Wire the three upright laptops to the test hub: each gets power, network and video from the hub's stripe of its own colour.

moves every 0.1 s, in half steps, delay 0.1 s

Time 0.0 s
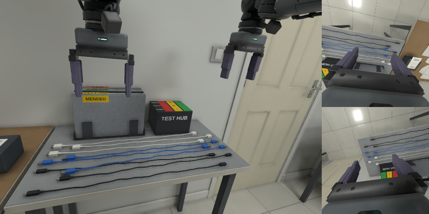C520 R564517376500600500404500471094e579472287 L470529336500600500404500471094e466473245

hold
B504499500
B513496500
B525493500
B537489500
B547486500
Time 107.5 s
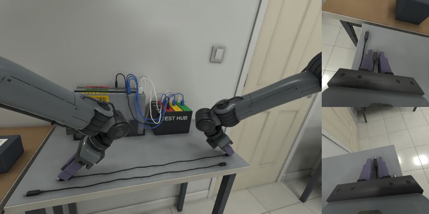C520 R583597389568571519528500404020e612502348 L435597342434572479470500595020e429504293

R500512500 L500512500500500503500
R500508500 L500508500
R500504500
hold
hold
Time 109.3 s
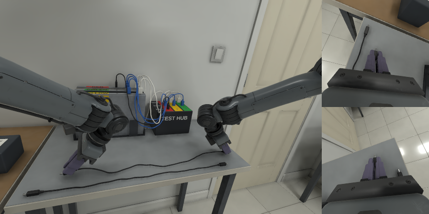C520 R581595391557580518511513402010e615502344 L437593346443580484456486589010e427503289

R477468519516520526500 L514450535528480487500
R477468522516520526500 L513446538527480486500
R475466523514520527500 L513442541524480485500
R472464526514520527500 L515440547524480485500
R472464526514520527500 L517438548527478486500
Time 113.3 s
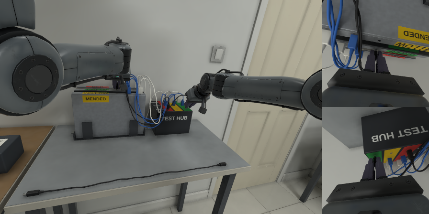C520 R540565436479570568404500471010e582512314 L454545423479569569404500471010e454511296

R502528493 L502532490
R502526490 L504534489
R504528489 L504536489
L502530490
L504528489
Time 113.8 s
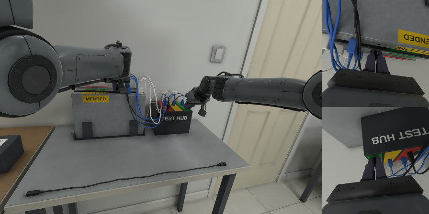C520 R540566436479568570404500471010e582511313 L454547423478567571404500470010e455511295

R502518493 L504520492
R502510496 L502510496
R502502499 L500504500
R500498500 L500498500
hold
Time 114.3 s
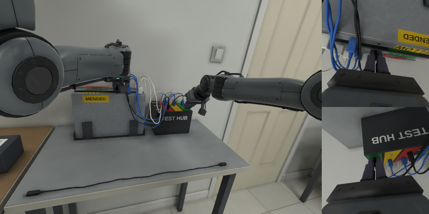C520 R540566436479570568404500471010e582512314 L454547423479569569404500471010e455511296

hold
R500498500500500500510 L501498502500500500510
hold
hold
hold
hold
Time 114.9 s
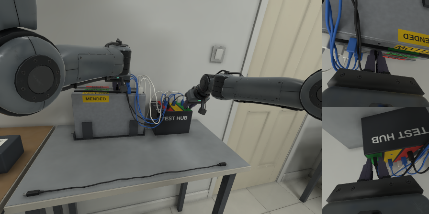C520 R540566436479570568404500471020e582512315 L454547423479570568404500471010e455511297

hold
hold
hold
R502500499499498498500 L499502496498502501500
R504498492494490489500 L499498486489510506500
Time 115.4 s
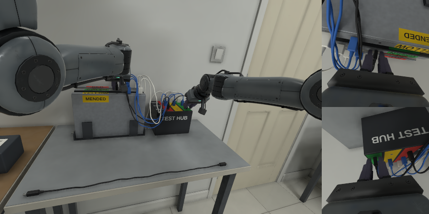C520 R540566436479571568404500471020e582512315 L454546423479570568404500471020e455511296

R507494484489482480500 L500494474479516512500
R511494478487478477500 L498488463474520516500
R514496473485478476500 L494488455474520516500
R516498466487478475500 L491492445473520514500
R517502460487478475500 L487496441473520514500
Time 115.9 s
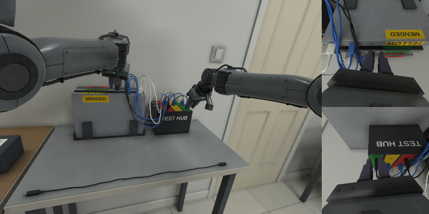C520 R542565431482580557411512456020e588512317 L454544415480579558402485486020e447510296

R520508458484478474500 L485504435473520514500
R518510456484476474500 L482510432473520514500
R520512455485476476500 L480516428472522513500
R520514452487478475500 L477522428473522512500
R523518450487478475500 L476530427475522513500
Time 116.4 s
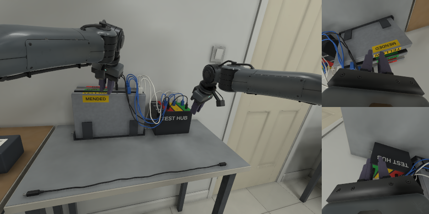C520 R547566420492590543428524435020e598510319 L449545397478589541405472512020e439508288

R525520451487478475500 L473534426475522513500
R522522451487478475500 L472540425472522513500
R522524451487478475500 L472544425473522512500
R523526450487478475500 L470546426475522513500
R525528448487478475500 L470548423475522513500
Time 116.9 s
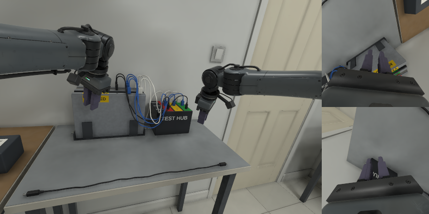C520 R554572406507595531450530419020e612507324 L442555376474594523414467539020e436506275

R525528451487478475500 L470552426475522513500
R525530451484478474500 L471554428473522514500
R523530452484478474500 L471556430473520514500
R523530452487478475500 L471556430475520513500
R523530452487478475500 L474556434473522512500
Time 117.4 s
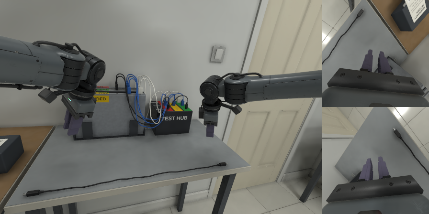C520 R561581391527594521479527406020e620503333 L433571354463593504431470566020e425500267

R523532455486480473500 L475554435473522512500
R518530459485480476500 L476550442473522512500
R518526462485478476500 L477548444473522512500
R519524463487478475500 L481546448475522513500
R519522469487478475500 L483540454475520513500
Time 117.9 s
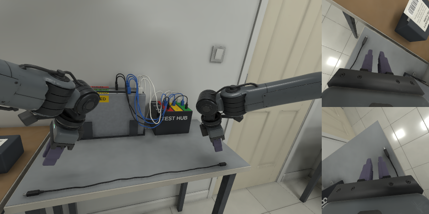C520 R567589379545588517505517402020e618503339 L426586337452587490450482585020e418496270

R515518474487478475500 L482532463475520513500
R512516480487478475500 L489528468475522513500
R509510485488482479500 L492518478478518511500
R505504491490486485500 L495510488482514507500
R502502496495492491500 L499506496490508503500
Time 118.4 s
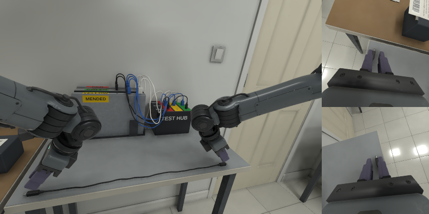C520 R570593373560578518525503403020e613504342 L423593328440578482467496594020e417496276

hold
hold
hold
R503506500502500499500 L500504500500500503500
R503512500502500496500 L500510500499500506500
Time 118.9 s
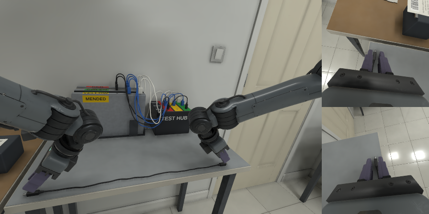C520 R571593373562576518528500404020e611504343 L422594328438576481471500596020e417497278

R503516500501500494500 L502514499499500506500
R501520502502498493500 L500518497498500507500
R500518500502498493500 L500518500
R501514502501500494500 L500514503498500504500
R501510502502500496500 L499512498498500504500
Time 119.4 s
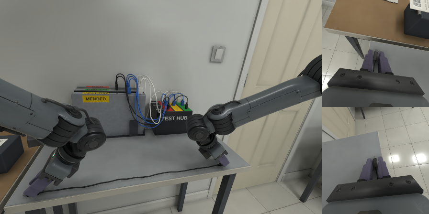C520 R571598373566572520529500404020e607505345 L423598328434573480471500596020e419498282

R502508499 L500508500500500503500
L500504500
R500502500
hold
R500500500500500500480 L500500500500500500480
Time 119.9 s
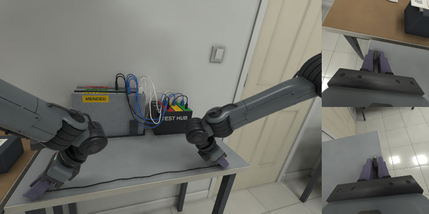C520 R572600373567571521529500404020e605506345 L422599328432571480471500596020e420499284

hold
R500500500
hold
hold
hold
hold
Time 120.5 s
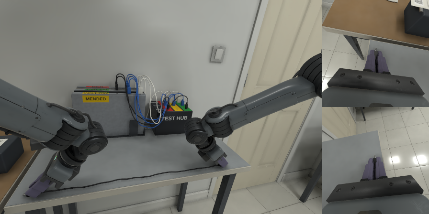C520 R571600373567571521529500404010e605506345 L422599328432571480471500596010e420499284

hold
R494492505506510511500 L504490507511490494500
R489484512511518522500 L510480518522482489500
R486478517514520527500 L512470527525478487500
R484472521516520526500 L515464534527478486500
R479468525514520527500 L516458541527480486500
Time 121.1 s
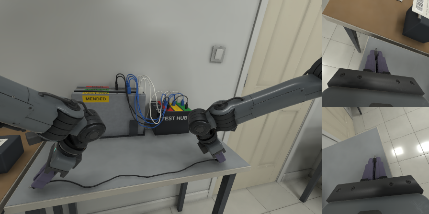C520 R568595376556580519514514402010e612504344 L425593333443580484456486589010e419498277

R476466530514520527500 L518454547527480488500
R474466534514520527500 L521450553527478488500
R474464537514522527500 L520446556527480486500
R471464537514520527500 L522444557527480486500
R469464538514520527500 L523444559525480487500
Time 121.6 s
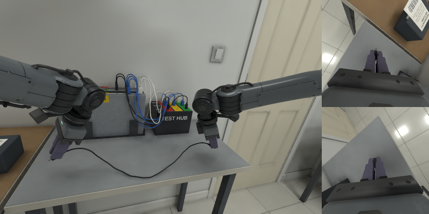C520 R561585386538590521489527404010e617503340 L430579348456590496437473572010e423499271

R469464544513522525500 L527444564525480487500
R467464545513522525500 L525442565528478487500
R466464544514520527500 L525444565528478487500
R467464545514520527500 L528446565527480486500
R466466546514520527500 L529448567525480487500
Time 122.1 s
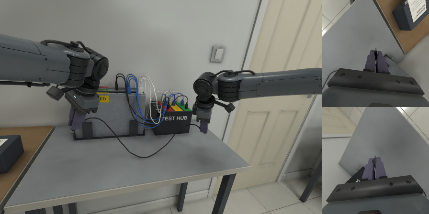C520 R553576397521594527465533412010e617504336 L437565364467594510421467552010e429502271

R464466548516522526500 L528450565525478487500
R466468546516522526500 L528452565527478486500
R466470546514520527500 L531456565527480486500
R466472546514520527500 L529460564528480487500
R464472548514520527500 L528462562528480487500
